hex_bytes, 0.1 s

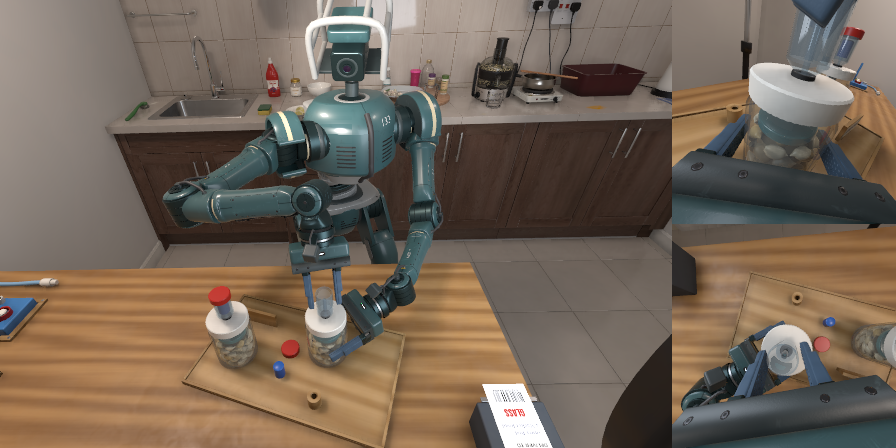R -38 523 465, 7 94 -33, -98 1 -18, 44. L -44 642 460, -86 20 -47, -48 0 88, 89. Base. Camera 705, -2 59 81, 100 3 0

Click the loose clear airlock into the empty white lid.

8008008008008008008CE8008008008008008003C8800800800
